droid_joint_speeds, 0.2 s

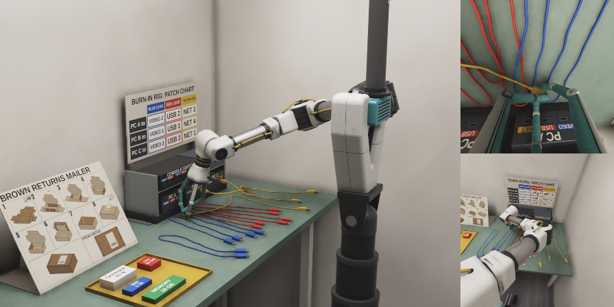R joints 73 34 -95 88 62 -63 1, 700 -136 15, 29 8 -95, 46 86 21, 18, tips 0 21 186, 10 5 202, -14 5 201. Torso joints 417. Base. Camera -510 1583 781, 50 -83 -25, -86 -51 0

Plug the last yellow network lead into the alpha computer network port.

[0.00, 0.00, 0.00, 0.00, 0.00, 0.00, 0.00, 0.99, 0.000, 0.000, 0.000, -0.032, -0.015, -0.015, 0.043, -0.011, -0.009, 0.000, 0.000, 0.000, 0.00]
